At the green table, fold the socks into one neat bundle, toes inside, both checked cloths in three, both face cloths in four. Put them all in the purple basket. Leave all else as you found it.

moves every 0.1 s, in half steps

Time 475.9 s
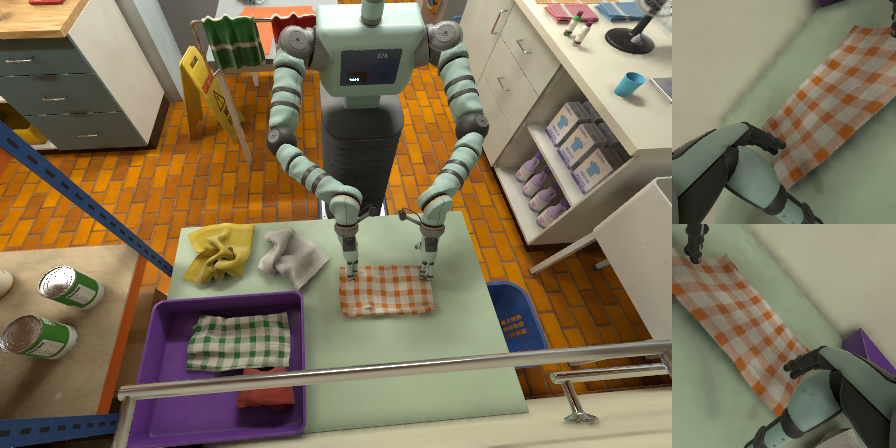C559 R511708341500600505507505400081t513490603i518588604m503589606e459663418 L562708341500600505493495600081t512510603i518415606m503411605e600656425

R499518502 L501518503
R499516502 L501514503
R499512502 L498510504
R499508502 L498508504
R501506503 L499506502
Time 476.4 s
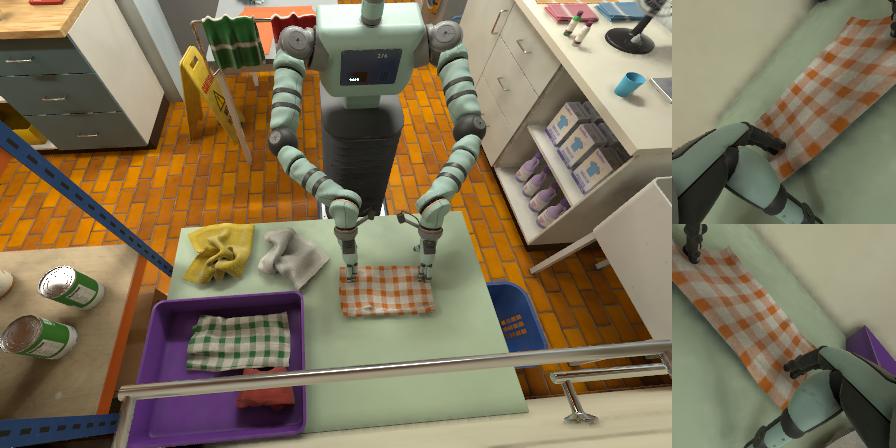C559 R511712341500600505507505400081t513490603i518588604m503589606e460665419 L562712341500600505493495600081t512510603i518415606m503411605e599658426

R501504503 L501504503
R498500504
R499498506 L500500504
R499500506 L499500508
R500500509 L500500511
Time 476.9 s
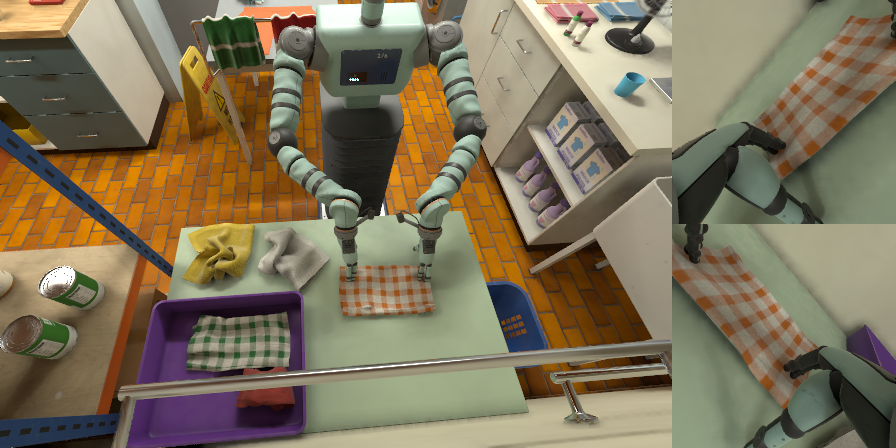C559 R510712342500600505507505400081t513490603i518588604m503589605e460666419 L562712342500600505492495600081t512510603i518415606m503411605e599659426

R501498513 L501500513
R500498515 L499500517m500501500
R500498515 L500500520
R499500517 L501500522
R499500522 L500500524
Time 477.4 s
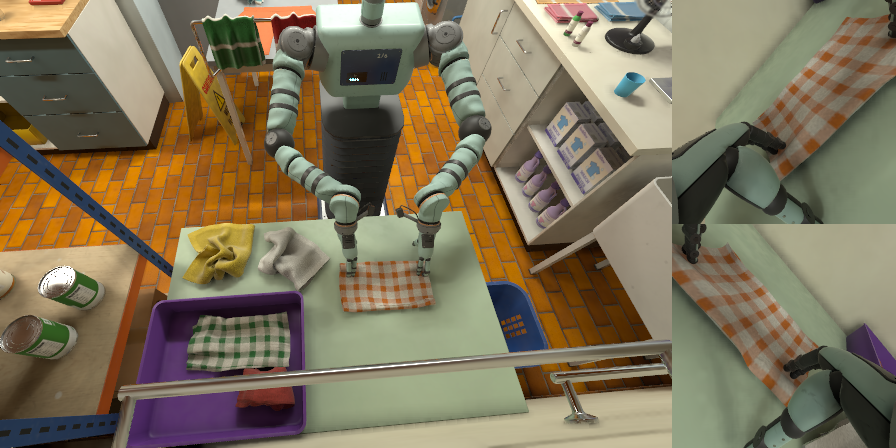C559 R511712346500600505507505400081t513490603i518588604m503589605e457667420 L562712346500600504492496600081t512510603i518415606m503411605e604660428

R500498524 L499500526
R499498526 L498500530m500502500
R499498528e483502503 L500500530
R500500529 L499500532e523498508
R500500530 L499500537
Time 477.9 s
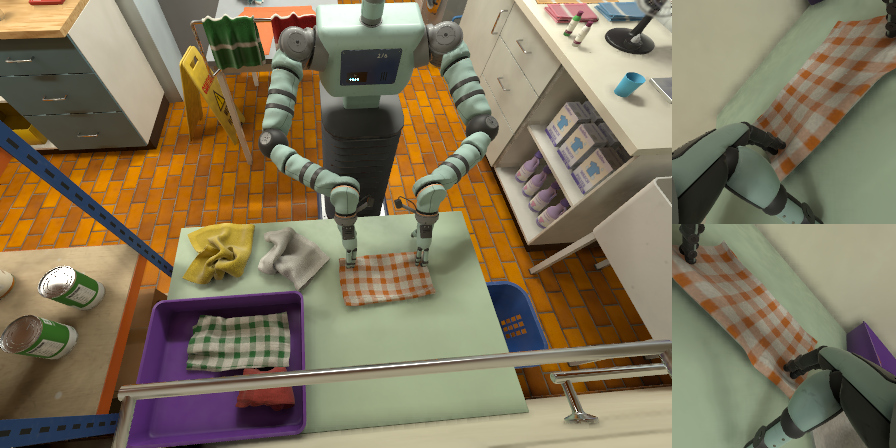C559 R511712353500600505507505400081t513490603i518588604m503589606e452669422 L562712354500600504492496600081t512510603i518415606m503412605e610661430

R499498532 L500500539
R498498534 L500500539
R499500537 L499500541
R498500539 L498500545
R499500541 L499500546
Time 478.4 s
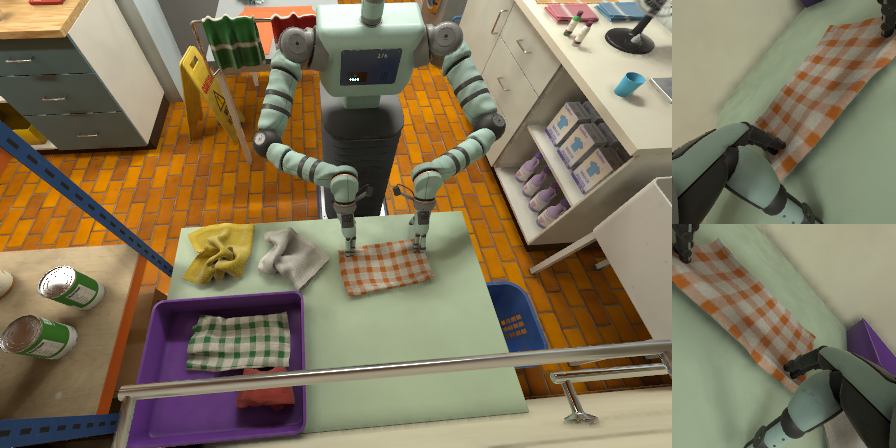C559 R510712363500600505507505400081t513490603i518588604m503589606e447672425 L562712366500600504492496600081t512510603i518415605m503412605e618663434

R500498539 L500500544
R500500524 L500500529503500499500m500500501
hold
hold
hold
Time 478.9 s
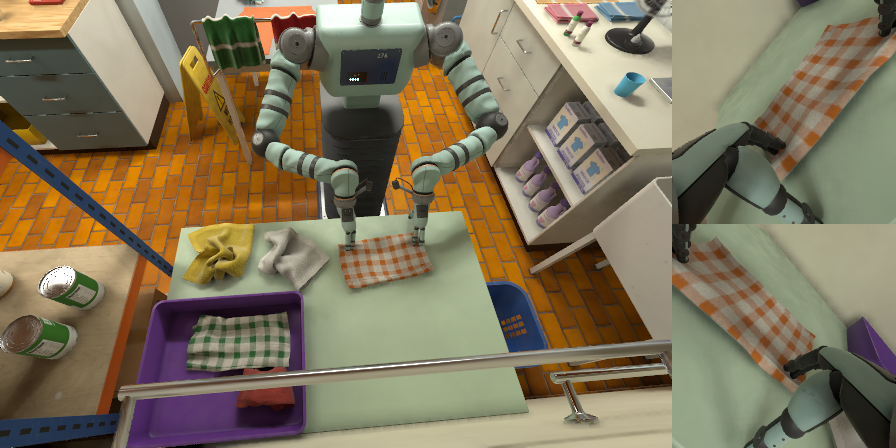C559 R510712367500600505507505400081t513490603i518588604m503589606e445674427 L562712371500600505492495600081t512510603i518415605m503411606e620664436

R500490500
R499482497
R501484494
R500492489
R501498478 Lm500501500
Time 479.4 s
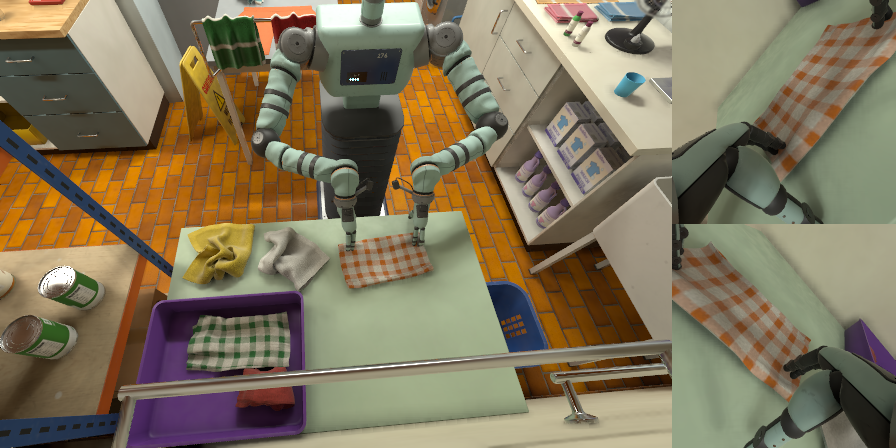C559 R510709365500600505507505400081t513490603i518588604m503589606e445672426 L562712371500600505492495600081t512510603i518415605m503411606e620664436

R500504471
R500508480
R500510496
R499510502
R499510502
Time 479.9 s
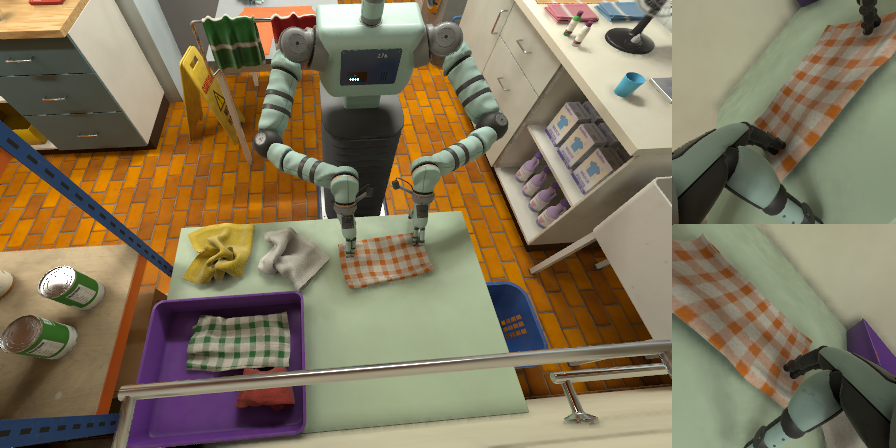C559 R510712361500600505507505400081t513490603i518588604m503589606e447672425 L562712371500600505492495600081t512510603i518415605m503411605e620664436

R500506504 L498502504
R500500509 L499502506
R498500514 L499500513
R498500519m501499500 L499500517
R498500523m501498500 L498502519
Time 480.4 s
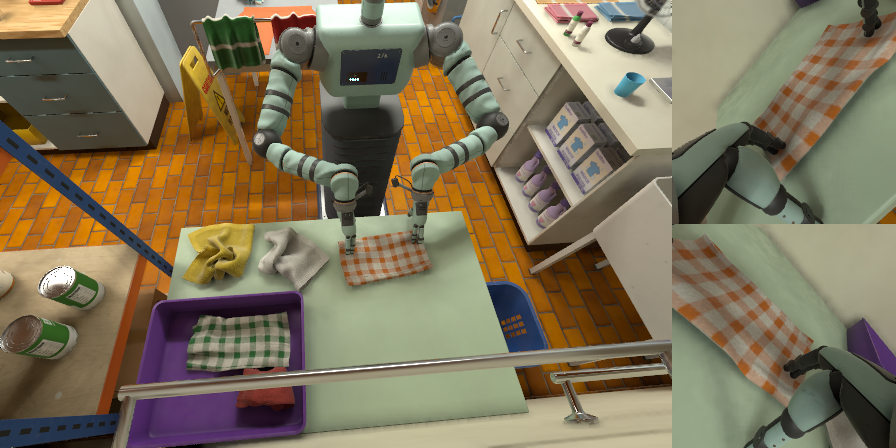C559 R510712364500600505507505400081t513490604i518588604m503590605e446673426 L561712373500600505492495600081t512510603i518414605m503411605e621664437

R497500527 L499502522
R496500529 L498500523
R498500530 L498500525
R497500531 L497502527
R497500531e487500505 L498502525m500502500
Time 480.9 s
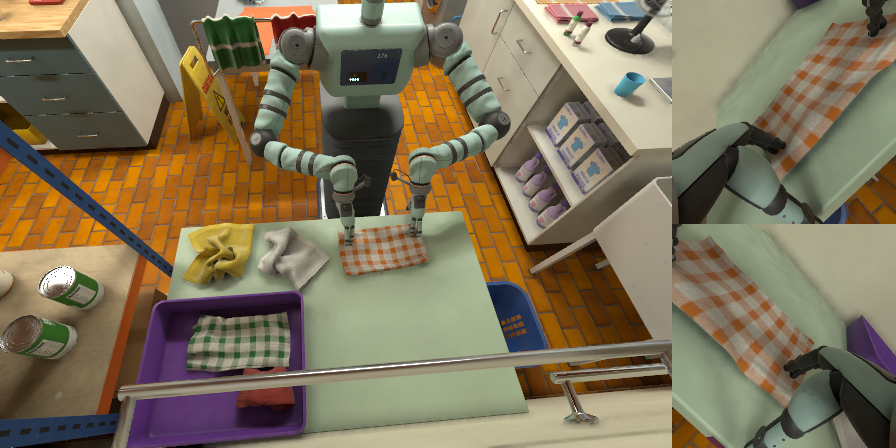C559 R509712372500600505507505400081t513490604i518588604m504589605e442675429 L561712379500600504492496600081t512510603i518414605m503411605e624665439

R498500530 L499500526
R499500528m499499500 L498500523
R499500528 L497500521m500502501
R498500525 L499500522
R498500523 L498502523
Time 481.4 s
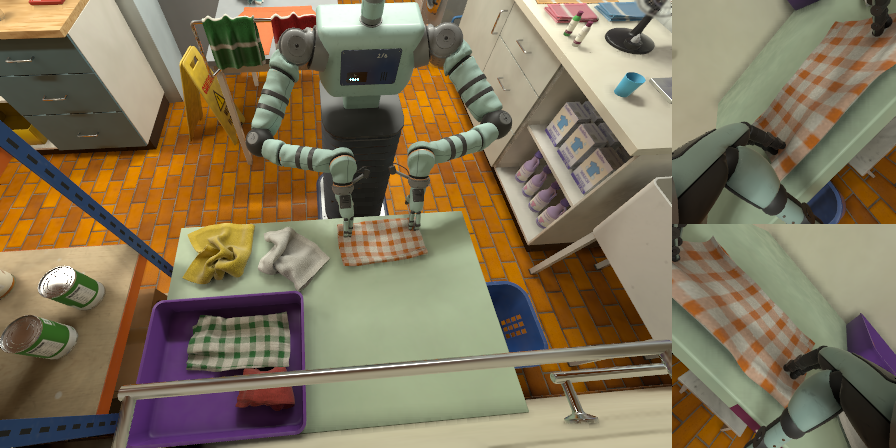C559 R509712380500600505507505400081t513490604i518588604m503588605e439676431 L561712385500600505492496600081t512510603i518414605m503411605e626666441

R498500523 L497502521
R498500525 L499502522
R498500525 L499502522
R498500525 L499500522
R500500524m501499500 L497500521
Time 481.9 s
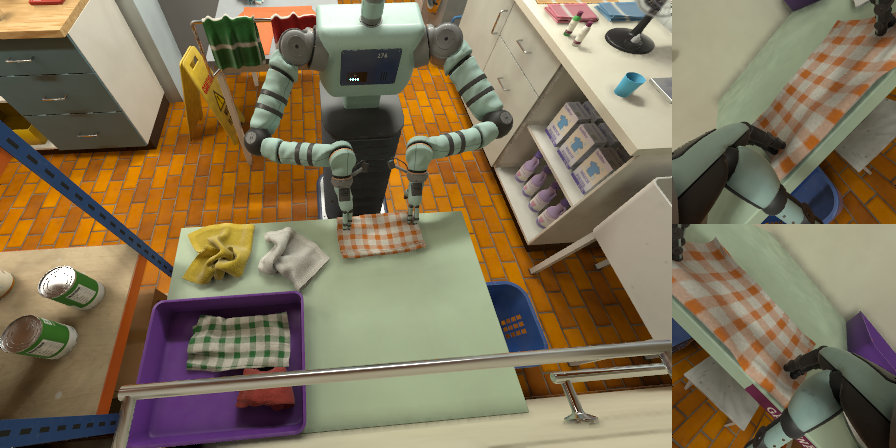C559 R508712386500600505507505400081t513490604i518588604m503588605e437678433 L560712391500600504492496600081t512510603i518414605m503411605e627666442

R498500523 L497502521
R498500525 L498502523
R498500525m500500501 L498502523
R498500523 L498502523
R498500523 L499502522
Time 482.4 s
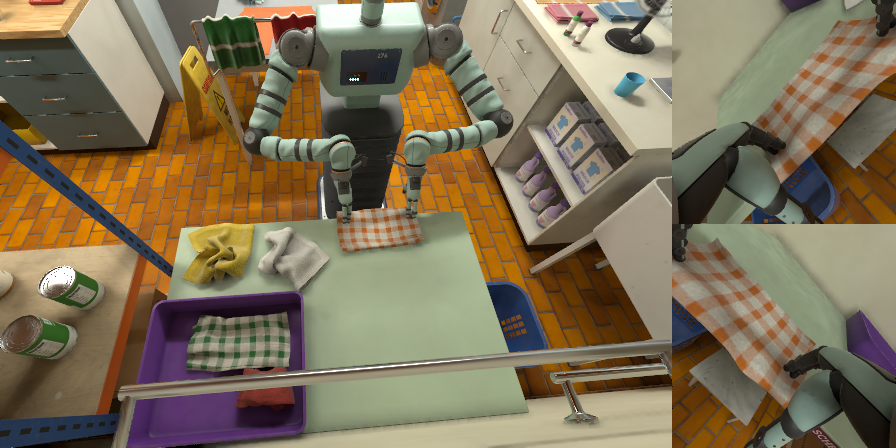C559 R508712392500600505507505400081t513490604i518588604m504589605e436679435 L560712396500600504492496600081t512510603i518414605m503411605e628667444

R498500523 L498502519
R500500515 L499502513
L499502506m500503500
hold
R499500502m500498500
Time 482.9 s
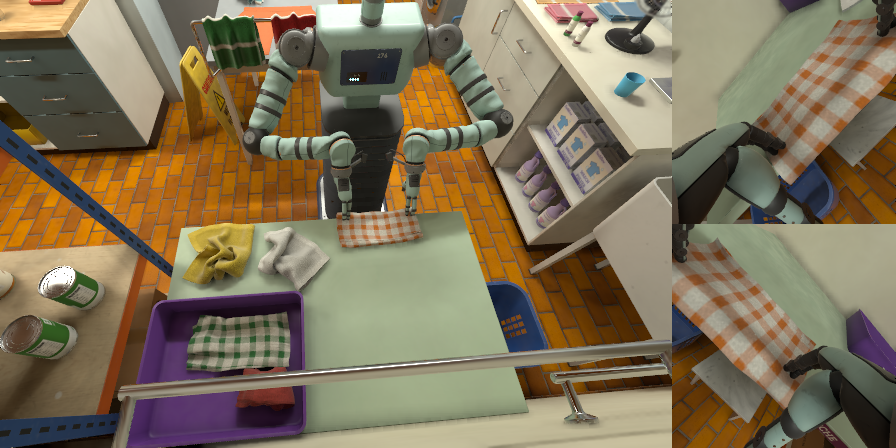C559 R508712395500600505507505400081t513490604i518588604m504589606e435680436 L559712399500600505492495600081t512510603i518414605m503412605e629668444

hold
hold
Lm501501501
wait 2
R500506504490500498500 L500506504491500500500
R499510506479500497500 L499512506479500502500m500501500
R499510508476500496500 L500512509475500502500e509518519
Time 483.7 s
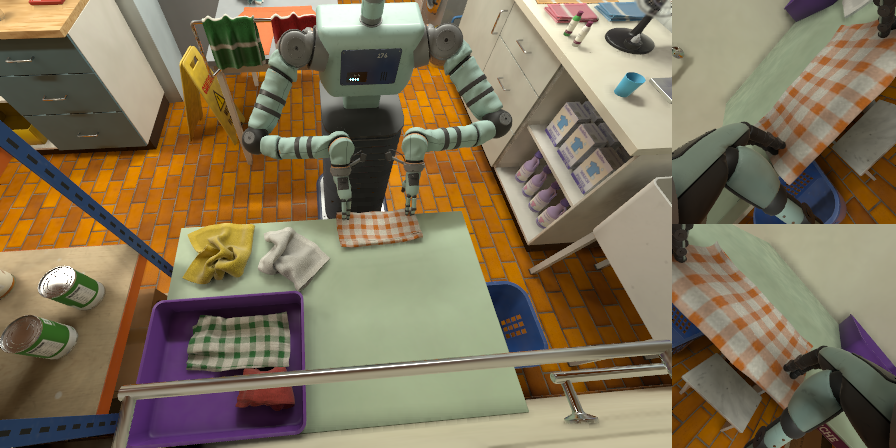C559 R508713395501600495507495400081t513490604i518588604m504588605e434682438 L559713399499600494492506600081t512510603i518414605m504412605e630670446

R499512508474498495500 L501514507474502499500
R499512506474498495500 L500514504474502499500m500501500
R498510505474500495500 L500512504475500502500
R498510504475500493500e486504518 L500512504475500502500
R500512504475498493500t500501500i500499500 L500514504473502501500t500499500
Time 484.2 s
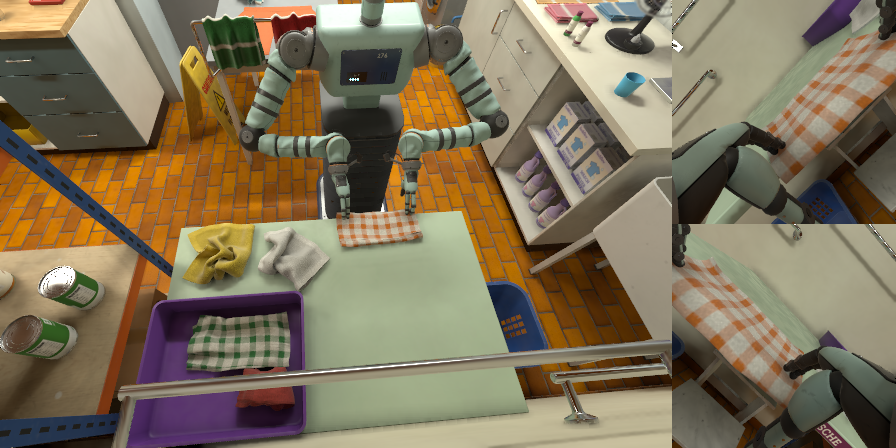C559 R508716395507595470507470405081t513490604i518588605m504588606e430685444 L560716400498595470493530595081t512510603i518414605m504412605e631675452

R498514504474498495500 L499514502472502503500
R499512502472498494500t500503501i500499501m500501500 L499514502472502503500t500497501i500499500
R499510502473498492500t499500500m500500499 L501512503471502502500t501500500i500498499e502512514
R499510502475498493500t500501501i500498501m500498500 L502512501471502502500t500499501i499500500m500503501
R499510502475498493500 L501510498472504503500i500501500m500504501
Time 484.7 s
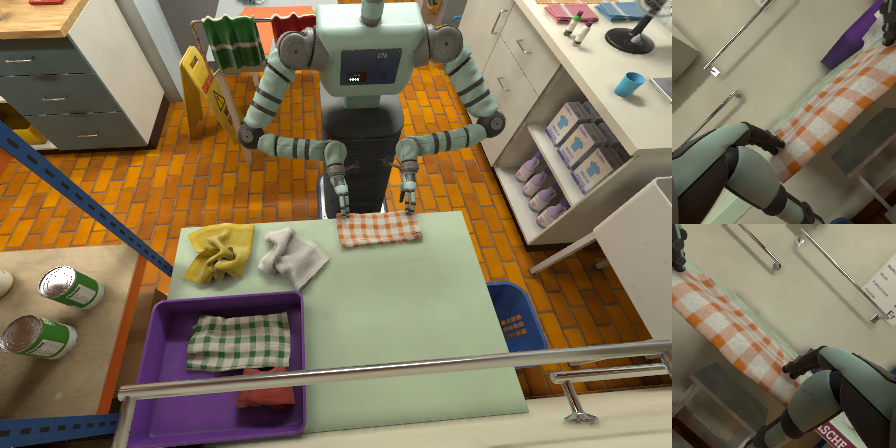C559 R508719395513584447506446416081t513492604i518585605m504587605e427687449 L560719399495584446493554584081t513508604i518413605m504412605e632680457

R500508500473496492500t500502500i500499500m500497500e494502508 L501508498473504501500t500497501i500503501
R499506497472496494500t500505501m500499500e496500505 L501508498473504501500t500495501i500503501m500501500
R498506495472496494500t500511502i500496501m500497500 L502508496472504503500t500490502i500506501m500502500
R500506496475496493500t500501500i500499500m500499500 L502506496472504503500t500498500i500502500m500503500
R501506498475496493500t500505501i500497501m500497500 L501504498472504503500t500495501i500502501m500502500
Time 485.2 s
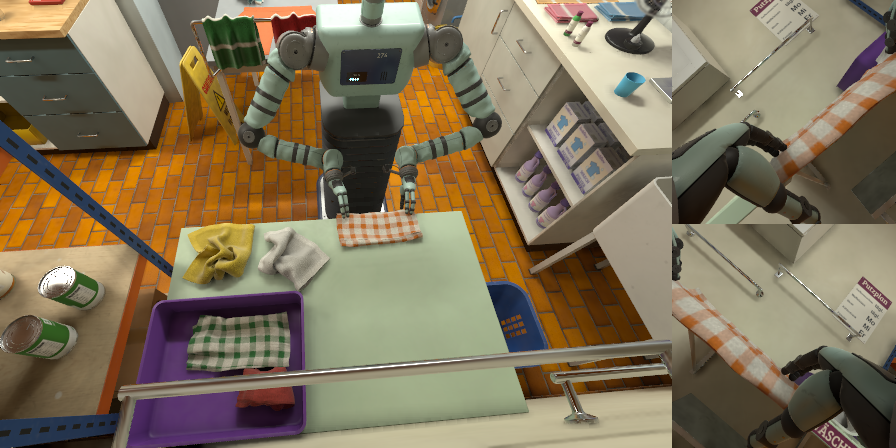C559 R508721393520567429505426432072t513499605i518583606m504584605e427689452 L560720397491567426495574567071t513501605i518418606m504416605e631683460

R500504500476496494500t500497499i500501499 L501504498475504502500t500503499i500499499
R498502499478496495500t499500500i499500500m500499500 L501502498478504501500t500501500e495506498
R499500497479496497500t500509501i500494501m500496500 L501502498480504500500t500492501i500506501m500504500
R499500497479498497500t500502499i500497499m500495500 L501500498480504500500t500499499i500502500
R500502500480498496500e510504498 L501500498480502500500i500503500m500505500
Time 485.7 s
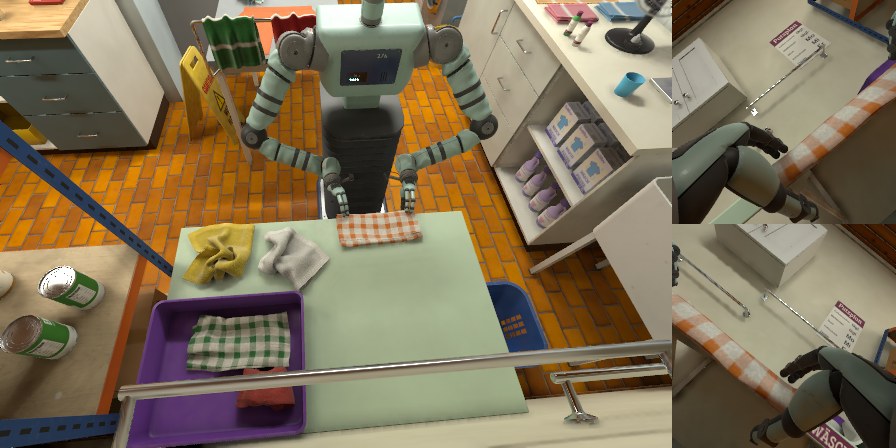C559 R508721392524550417504414449063t513503605i517578606m504579605e428691454 L560720396488550414496586551064t513498606i518422606m504420605e630685461

R500502500480496496500t500498499i500501499m500496500 L501502498478502499500t500502499i500500499m500505500
R499500497479496497500i501500500m500499500 L500502500478504499500t500498499i500501499
R498502499481498498500t500508501i500495501m500497500 L500502500482504501500t500498500i500499500m500501500
R499502502490500498500t500501500i500498500m500499500 L500500500488502501500t500490500i500505500m500503499
R501498503496500498500t500502500m500499500 Lt500499500i500502500m500501500
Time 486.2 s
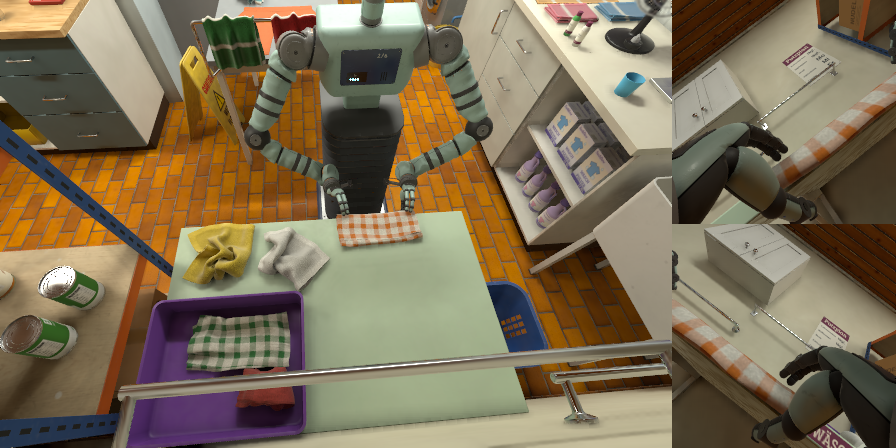C559 R508721391527537411503407462059t513505605i518576606m504576605e431693454 L560720395486536408497593537057t513494605i518424606m504424605e627688462

Rt500507500i500495500m500496500 Lt500495500i500503500m500502500
Rt500499500i500501500m500499500 Lt500504500i500499500m500500501
R500500500t500504500i500497500m500497500 L500498500498500499500t500502500i500501500m500501500
R498500495494500499500t500496499i500500499m500501500 L502500496492500499500
R499500488485500500500t500498499m499500500 L502500490486498498500t500500499m500501500
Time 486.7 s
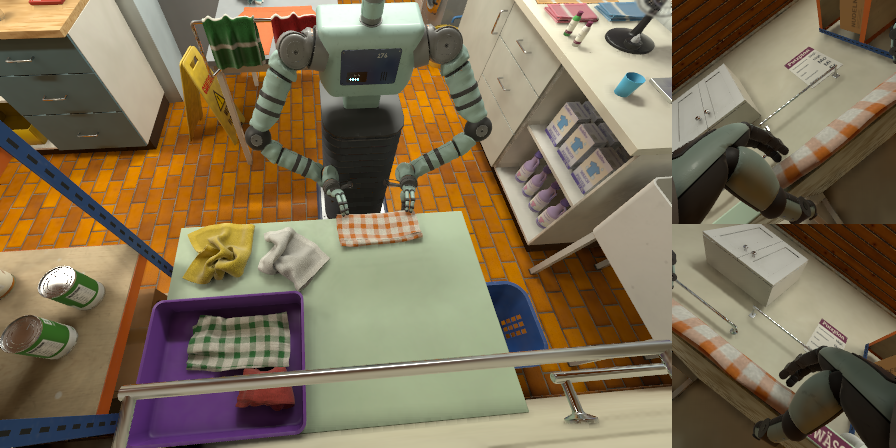C559 R508721390528533410502406466055t513506605i518574605m504574605e431693453 L560720394486533406498594533057t513496605i518426606m504426605e626689462

R500498489481500498500 L500498489483500499500t500497500i500501500m500501500
R501496492481500498500t500501500i500499500 L500498491483500499500t500499500i500501500m500502500
R501496494483500499500t500501500m500499500 L501498494481500498500t500497500i500502500
R500496496483500499500t500503500i500496500m501497500 L500496496483500499500t500492500i500505500m500503500
R499494497487500499500t500504500m501499500 L501494498489500500500t500498500i500503500m500503500
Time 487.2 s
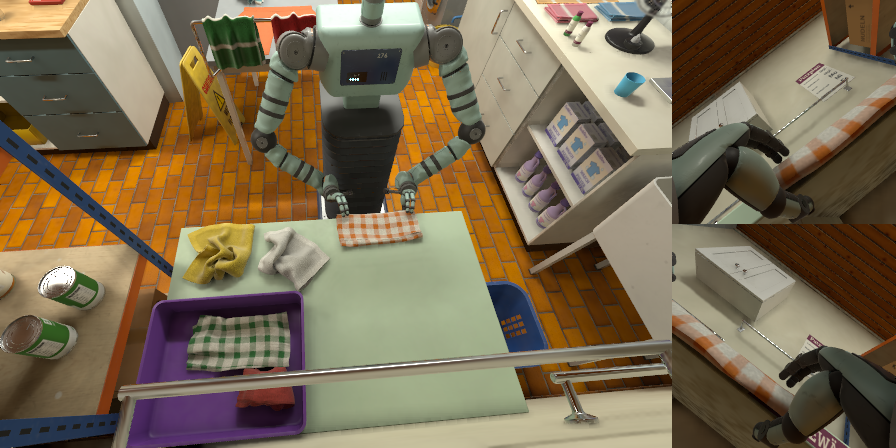C559 R508719388528517406502402482053t513507604i518571605m503572605e436696453 L560719391487517402499598518049t513490605i518429606m504428605e622692461

R500490500494500499500t500510500i500493500m500497500 L500492500494500499500t500493500i500504500m500503500
R500490500496500500500t500504500i500497500m500496500 L500490500494500499500t500499500i500502500
R499490502496500500500t500506500i500495500m500497500 L499488502t500497500i500502500e500494491
R499488506t500501500i500498500 L499488506498500499500t500489498i500508499m500505499
R500488509498500499500t500502500i500497500m500495500 L500490509t500497500i500505500m500505500
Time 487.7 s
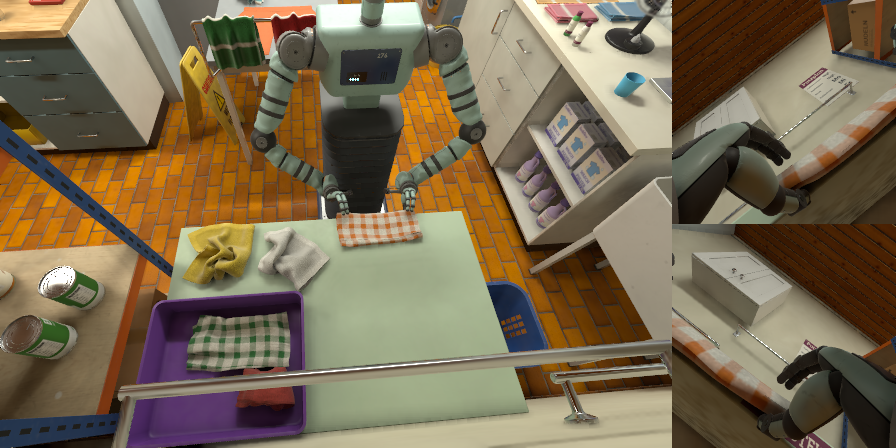C559 R508716388528514405501401486041t513514604i518565605m504569605e436695453 L560717392487514402499599514036t513483604i518435605m504433605e622691460

R499488513 L499488513m500505500
R498490514t500503500i500496500m500495500 L499488513t500499500i500502500m500501500
R500490511t500502500i500499500m500499500 L498490510t499500500m500502500
R499490508t500509498i500494499m500498499 L499490508t500497500i500503500
R499490506t500503500i500497500m500496500 L499490506t501489498i500508499m500504499
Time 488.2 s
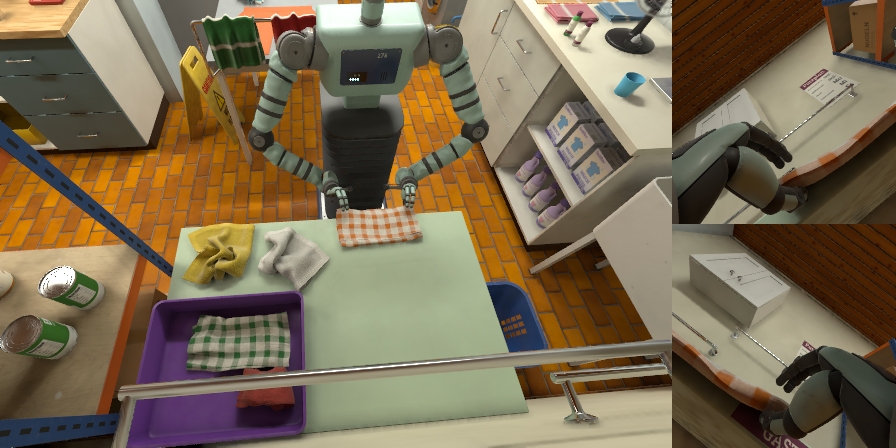C559 R508714390528514405501401486030t513519604i518561605m504563605e434695454 L560714394487514402499599514031t513482604i517439605m504437605e624690461

R500494504t500505500i500497500m500497500 L500494504t500497500i500503500m500504500
R501496498502500501500t500499501i500501501m500499501 L500496500502500501500m500504500
R501498494504500500500t500502500i500497500m500496500 L501498494t500498500i500502500m500501500
R501500492504500500500t500506499i500496500m500497500 L500500491504500502500t501489497i500508498m500503499
R501502492504500500500t500501500i500499500m500498500e500494489 L500502491504500500500t500498500i500503500m500504500
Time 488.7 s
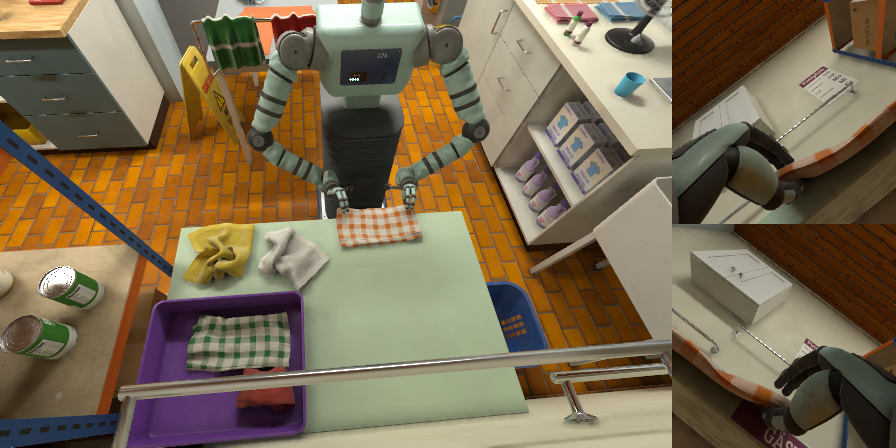C559 R508713389528517405501401483022t513523604i518557605m504558605e433694453 L560713393486516402498599516016t514472603i517447604m504441604e624690461

hold
R498502499t500506499i500496499m500497499 L502502501502500501500t499502502i500500501m500503501
R499502502502500501500t500500501i500498500m500498500 L501502503502500501500m500504500
R500502504t500503500i500496500m500495500 L498504504t500497499i500503499m500501499
R498504504502500501500t500502501i500497501 L498504504502500501500t501487496i500509498m500505499
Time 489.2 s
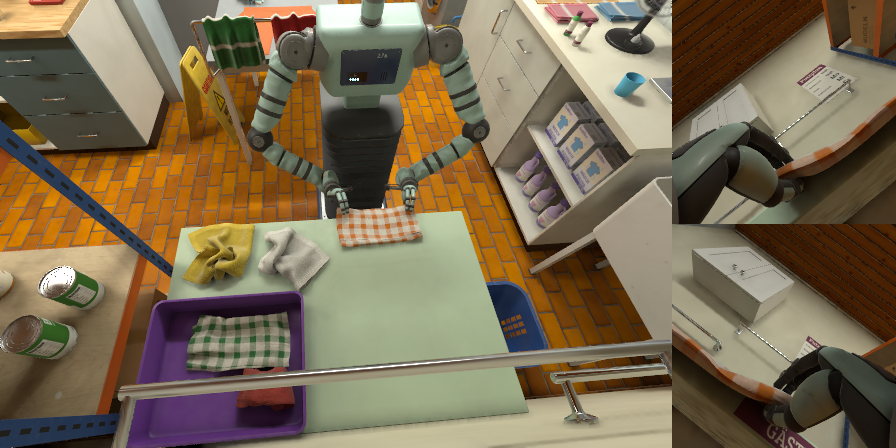C559 R508714389528518406501402481017t513525604i518555605m504555605e433693452 L560715392487518403498598518013t513473604i517448605m504446604e624690460

R499506502t500504500i500496500m500495500 L499504502t500496500i500503500m500504500
Rt500504500i500495500m500495500 L501504503503500499500t500500501i500501501
R501502503503500499500t500505500i500495500m500495500 Lt499502502i500501501m500503501
Rt500505500i500495500m500495500 L499502502502500501500t500499501i500503501m500504501
R499502502t500504500i500495500m500495500 L499502502t500497500i500504500m500504500
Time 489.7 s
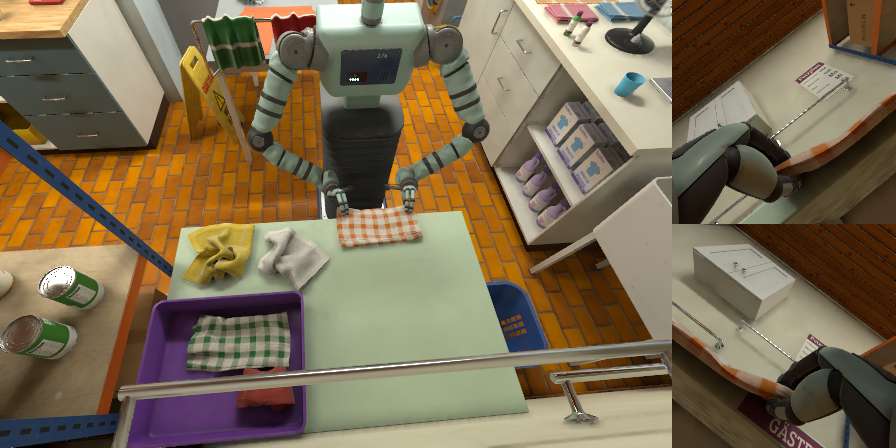C559 R508716389528520406501402480004t513531605i518548605m504548605e433694452 L560716392487520403498598520005t513469605i518453606m504452606e624690461

Rt500505500i500495500m500495500 Lt500495500i500505500m500505500
R499498502t500505500i500495500m500495500 Lt500495500i500506499m500506499
Rt500506500i500494499m500494500 Lt500494500i500507499m500507499
Rt500508499i500493498m500493499 L499498502t500493499i500508498m500502498
Rt500508498i500495498m500497498 Lt501487496i499509497m500507497
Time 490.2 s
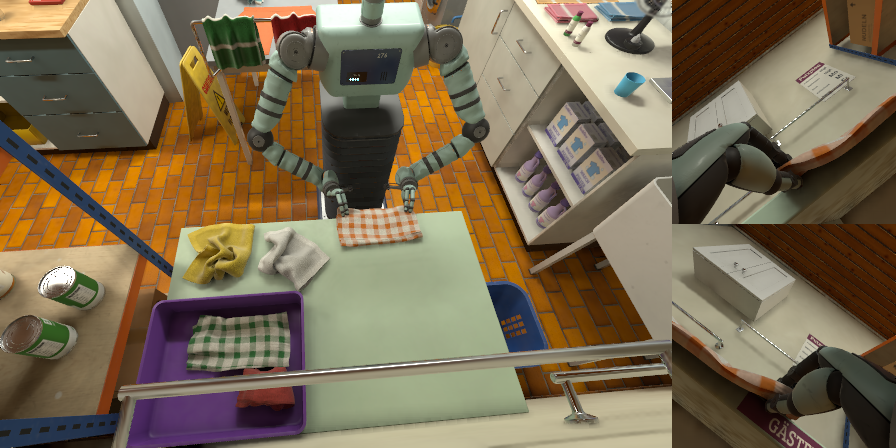C559 R508715389528520406501402480000t513532606i518545606m503544607e433694452 L560715393486520403498598520002t513468606i518455606m504453607e624690461

Rt501520493i498487495m500493496 Lt502476490i498516493m500511495
Rt503530487i497481492m501489494 Lt503468483i497523489m500514493
Rt504533483i497477489m501487493 Lm501514493
Lt504469484
hold
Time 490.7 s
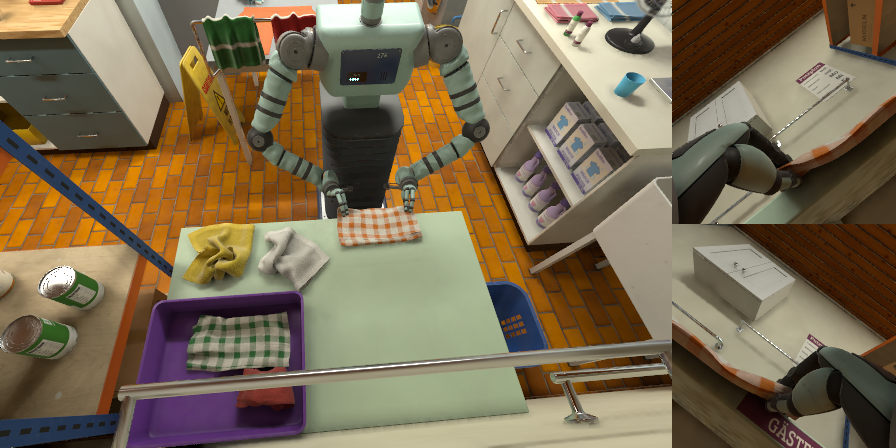C559 R508715389528520406501402480000t513532606i518543606m505543606e433694452 L560715393486519403498598520000t513467605i518455606m504454606e624690461

hold
hold
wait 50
R501490503504500500500 L499494502504500500500
R500482504508500501500 L498486504509500500500
R498478504508500501500 L500478504511500500500
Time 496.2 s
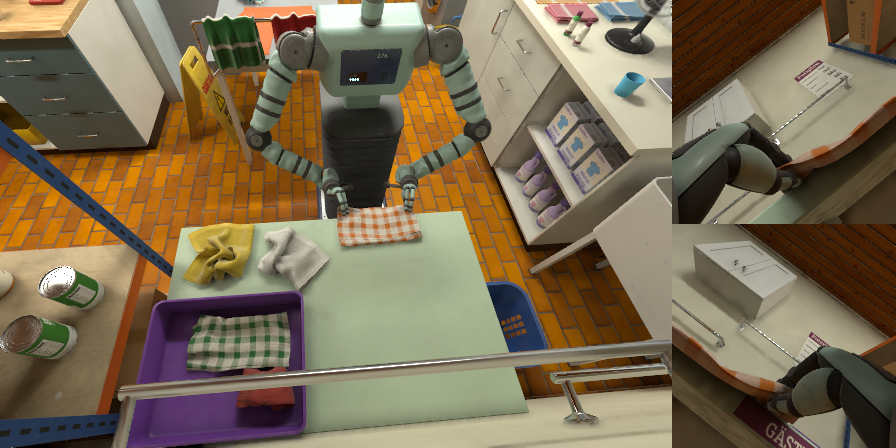C559 R508714389528523407502403476000t513533606i518543606m505543606e431693452 L560714393487523404498597523000t514467606i518455606m505455606e626688460

R498474504509500500500 L501474503511500500500
R500472500515500500500 L500472500513500501500e518476488
R500470496519500502500 L499470497517500501500e519472487
R501466494519500502500 L501468494519500502500e520470489
R501464492519500502500 L502466490519500502500
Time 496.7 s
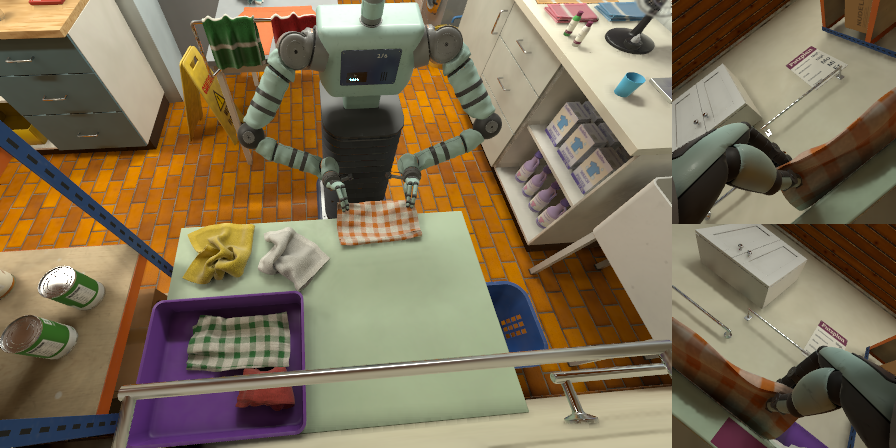C559 R508706388527537411503408462000t513533606i518543606m505543606e426687450 L560706392486537408497593537000t514467606i518455606m505455606e631681458

R500464489519500502500 L501464487519500502500
R501462487519500502500e487472479 L500462485519500502500
R502462486519500502500e491470476 L500462485519500502500
R501462483520500500500e492472479 L502462486519500502500
R501462483519500502500e493472482 L502462486520498500500
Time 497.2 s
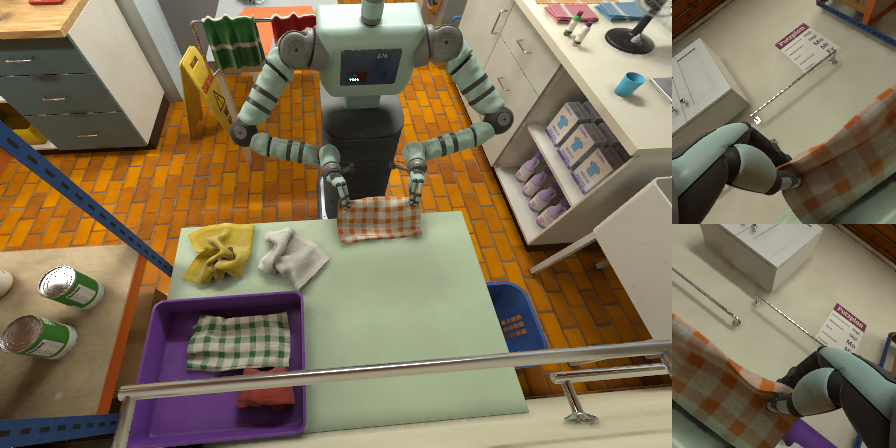C559 R508697384527554420504417445000t513533606i518543606m505543606e423680445 L560697388485553417496584554000t513468606i518455606m505455606e636673454

R503462484517500501500e496474481 L501462483519500502500
R501462483517500501500e497472477 L502460481519500502500
R501462478519500502500e500470476 L503462479517500501500
R502460477517500501500e502468475 L502462477517500501500
R502460477517500501500e502464475 L502460477519500502500
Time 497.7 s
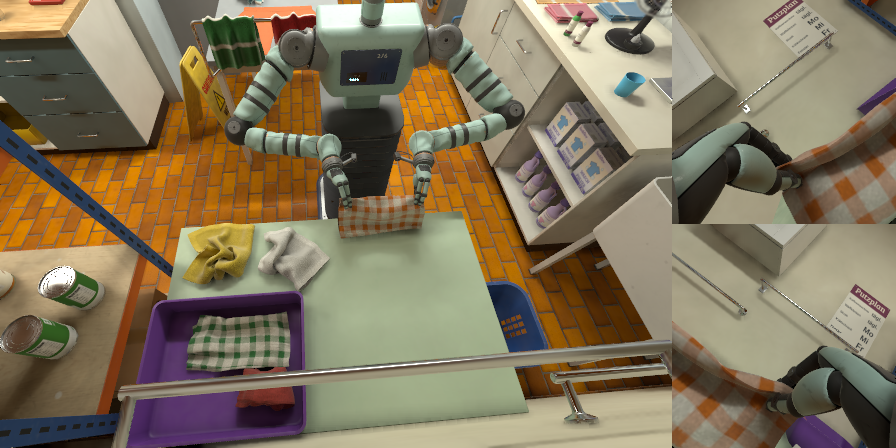C559 R508687378526567431505427432000t513533606i519544606m505543606e422671439 L561687382485567427495573568000t513468606i518455606m505456606e638663450

R502460477517500501500e505464474 L502460477517500501500
R502460477517500501500e505462474 L502460477517500501500
R502462477519500502500 L503462477519500502500
R501462478519500502500 L503462477517498501500
R502462481514500502500 L500462480514500502500
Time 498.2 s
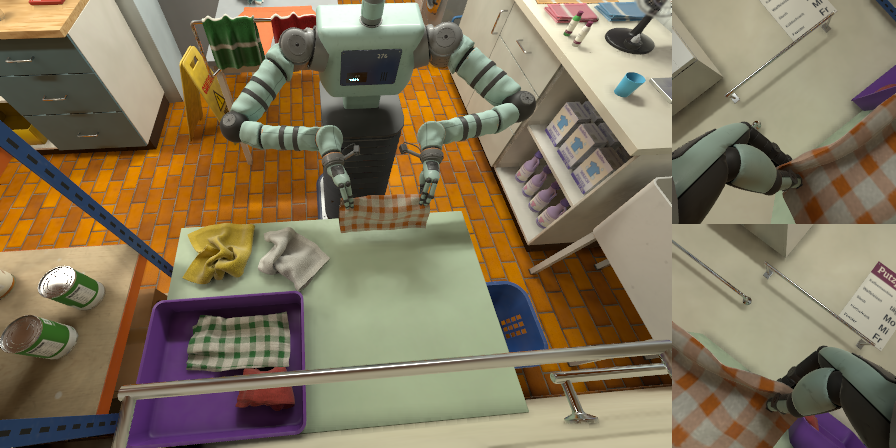C559 R509677372525579444506441420000t513533606i519544606m505543606e423661432 L561677375484578440494560580000t513468606i518456606m505456606e638651445

R502462481511500500500 L500462480513500501500e498456486
R500462480511500500500 L502462481511500500500
R500464480510500502500 L502464481511500500500
R502464481510500502500 L502464481510500502500
R502464481511500500500 L502464481510500502500
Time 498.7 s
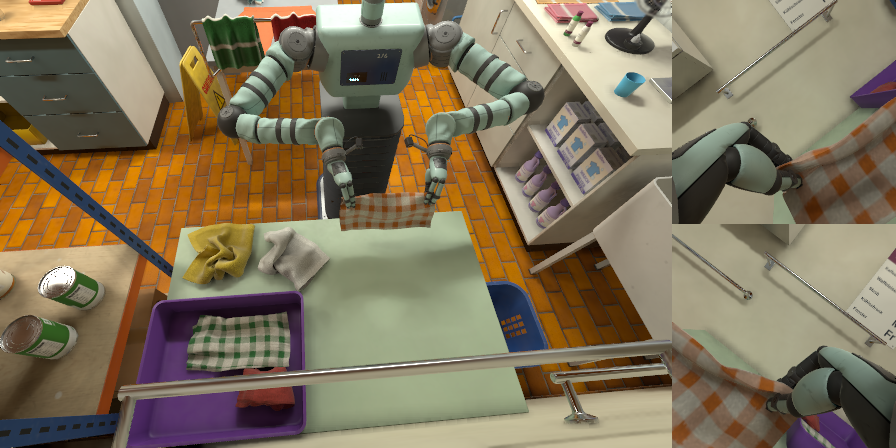C559 R509667366524585452507450414000t513533606i519544606m505543606e425652427 L562667370483584449494551586000t513468606i518456606m505456606e637641442

R502464481511500500500 L502464481511500500500
R500464480511502500500e508460486 L502464481511500500500
R502466481511500500500e510462487 L501464483511500500500
R501468483508500501500 L503466484509500500500
R500480491504500500500 L501480492506500501500
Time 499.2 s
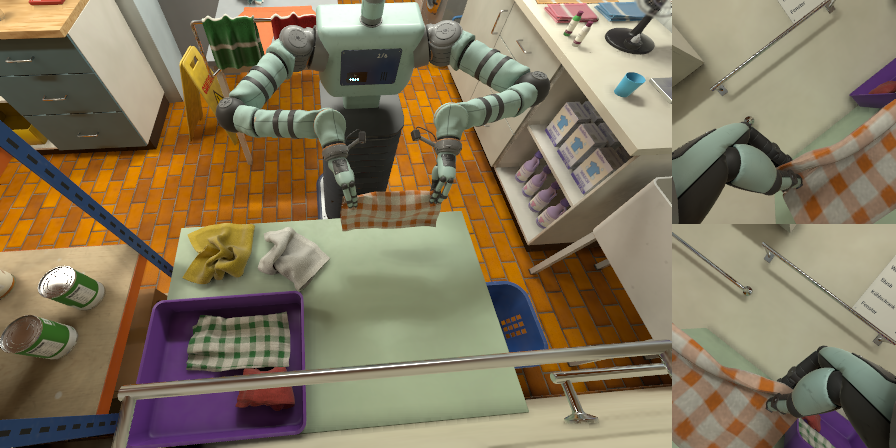C559 R510658360524589461507458409000t513533606i519544606m505543606e428643423 L562658364483589458494542591000t513468606i518456606m505456606e635633439

R500492500
L499498502
hold
hold
hold
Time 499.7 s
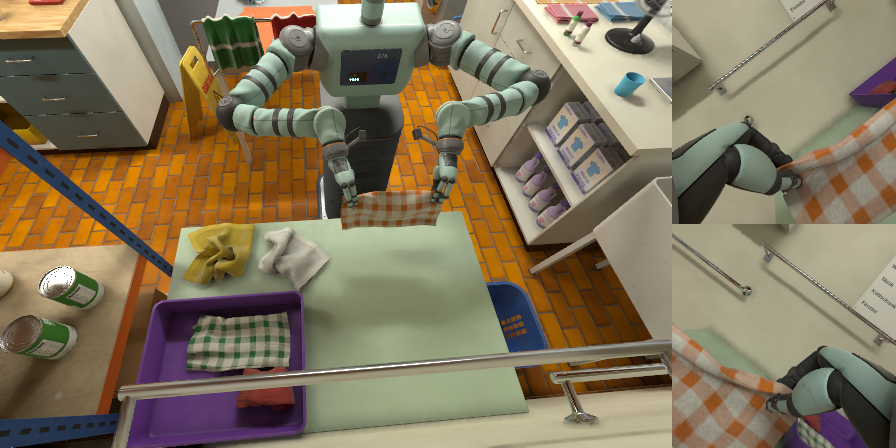C559 R510657360524589462507459409000t513533606i519544606m505543606e428642423 L562657364482589459493541591000t513468606i518456606m505456606e634632439

hold
hold
hold
hold
hold
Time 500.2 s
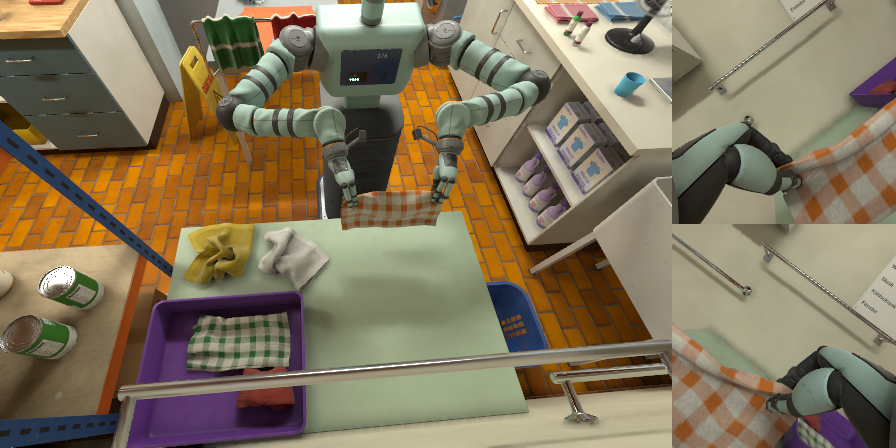C559 R510657360524589462507459409000t513533606i519544606m505543606e428642423 L562657364482589459493541591000t513468606i518456606m505456606e634632439

hold
hold
hold
hold
hold
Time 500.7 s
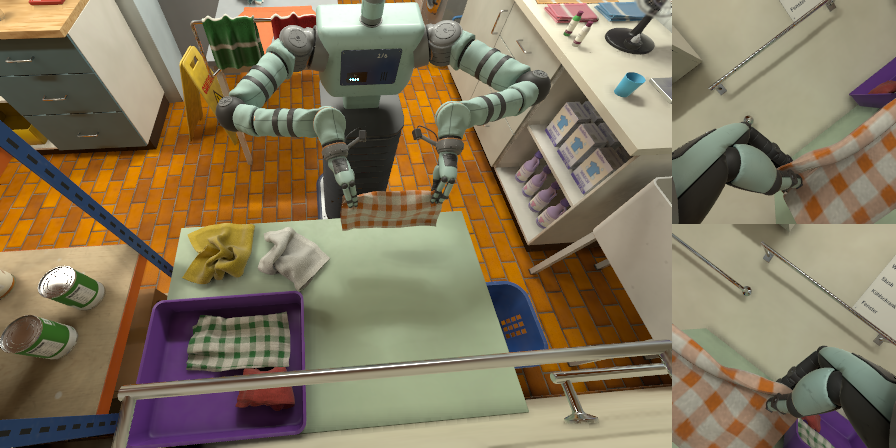C559 R510657360524589462507459409000t513533606i519544606m505543606e428642423 L562657364482589459493541591000t513468606i518456606m505456606e634632439

hold
hold
Re512536499
Re526578501
Re540594503
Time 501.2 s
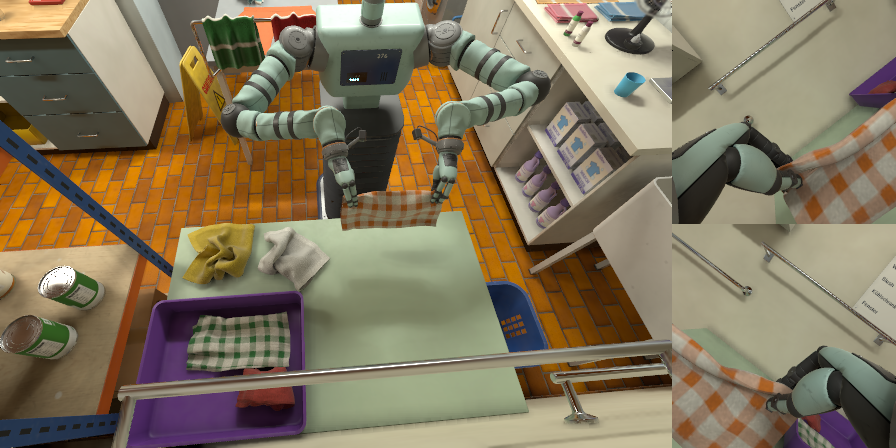C559 R510657360524589462507459409000t513533606i519544606m505543606e431651423 L562657364482589459493541591000t513468606i518456606m505456606e634632439

Re551596507
R501498503499500502500e578624513
Re580602516
Re583584519
Re592574523
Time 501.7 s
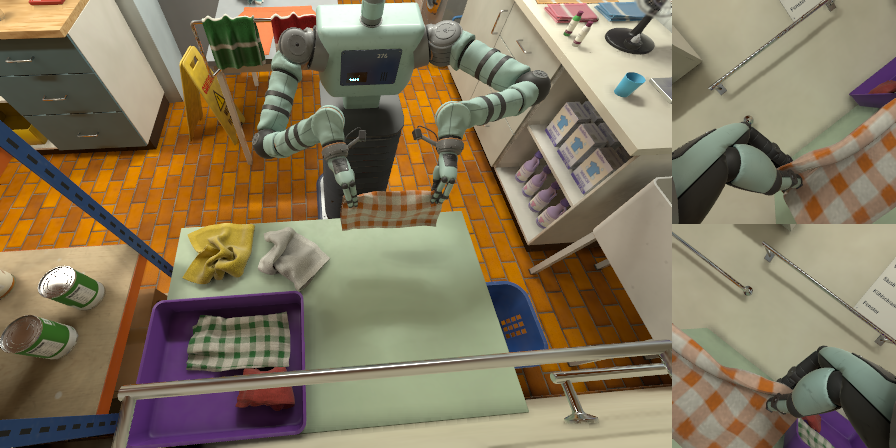C559 R510657360524589462507460409000t513533606i519544606m505543606e449676427 L562657364482589459493541591000t513468606i518456606m505456606e634632439

Re594560524
Re563534517
hold
R499500502
hold
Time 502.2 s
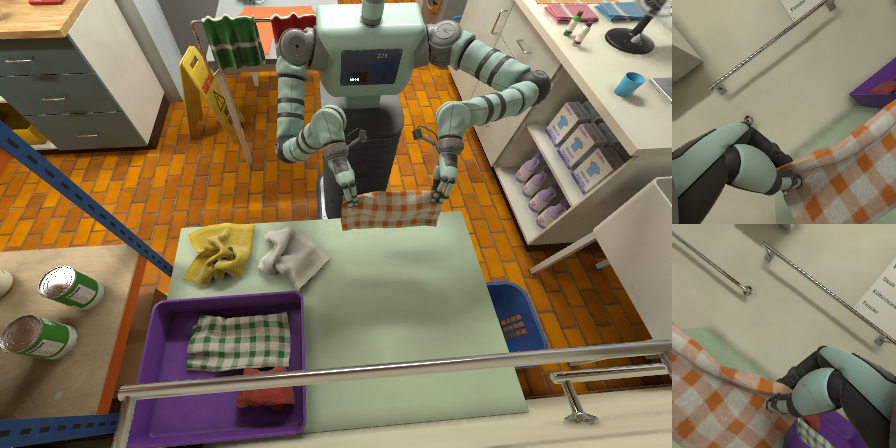C559 R510657360524589462507459409000t513533606i519544606m505543606e462684430 L562657364482589459493541591000t513468606i518456606m505456606e634632439

hold
hold
hold
B501499500
B506495500
B514488500
